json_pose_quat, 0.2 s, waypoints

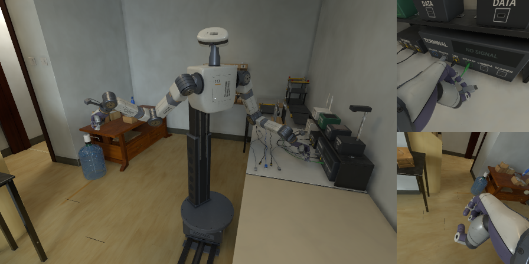R -191 -692 288, 4 -33 -94, -99 -13 0, 11, tips 17 28 106, 17 66 108, 7 43 74, -10 40 66, -21 39 59. L 536 375 70, 49 -8 -87, -15 -99 0, 4, tips 16 -33 124, 16 -59 125, 7 -45 63, -10 -43 56, -22 -42 51. Base. Camera 1029 -828 719, -75 54 -39, 59 81 -1
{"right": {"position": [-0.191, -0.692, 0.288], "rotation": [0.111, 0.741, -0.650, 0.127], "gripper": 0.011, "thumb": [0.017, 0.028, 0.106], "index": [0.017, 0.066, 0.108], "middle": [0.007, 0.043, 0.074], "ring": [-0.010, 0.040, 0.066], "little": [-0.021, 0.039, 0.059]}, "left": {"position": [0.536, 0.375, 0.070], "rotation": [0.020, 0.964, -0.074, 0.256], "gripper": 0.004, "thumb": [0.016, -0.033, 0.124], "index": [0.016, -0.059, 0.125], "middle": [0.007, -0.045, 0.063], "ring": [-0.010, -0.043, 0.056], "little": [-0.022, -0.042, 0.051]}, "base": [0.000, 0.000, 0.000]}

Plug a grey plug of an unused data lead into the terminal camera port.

{"right": {"position": [-0.190, -0.692, 0.287], "rotation": [0.111, 0.740, -0.651, 0.127], "gripper": 0.012, "index": [0.018, 0.066, 0.108], "middle": [0.007, 0.043, 0.073], "ring": [-0.010, 0.041, 0.066]}, "left": {"position": [0.547, 0.374, 0.073], "rotation": [-0.021, 0.964, 0.079, 0.252], "gripper": 0.000, "thumb": [0.018, -0.052, 0.118], "index": [0.019, -0.042, 0.118], "middle": [0.007, -0.044, 0.063], "little": [-0.021, -0.041, 0.051]}}
